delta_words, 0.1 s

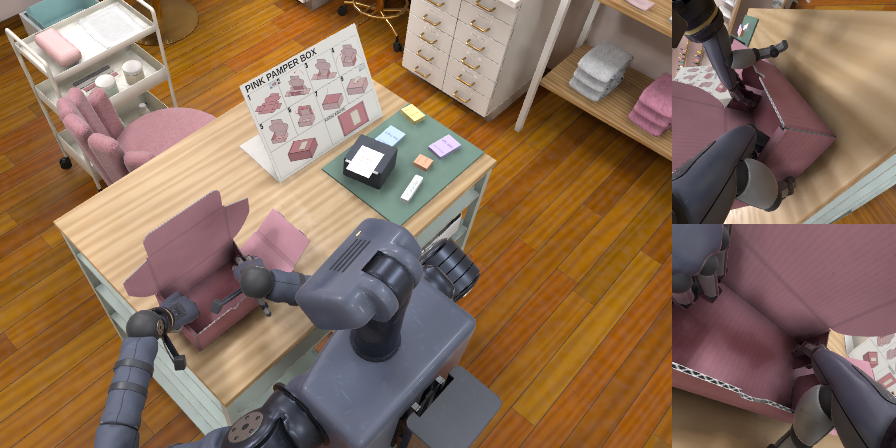R -162 1369 779, 21 98 4, -52 7 85, 96, tips 15 -32 110, 21 124 111, 7 127 111, -14 122 112, -28 117 92. L -335 1368 688, -31 92 23, -71 -7 -70, 9, tips 14 -36 123, 21 -59 124, 4 -60 124, -13 -59 122, -28 -60 109. Base. Camera 2233, 2 81 59, 100 -3 0

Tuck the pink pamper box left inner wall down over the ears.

R down 1 tipaway 0t501501501i500500500m497499501r502499500l500500500 L left 1 down 1 near 2 tipaway 7 tipright 6 close 9t505469485i499518492m500507497r501503498l500500500 B500500500
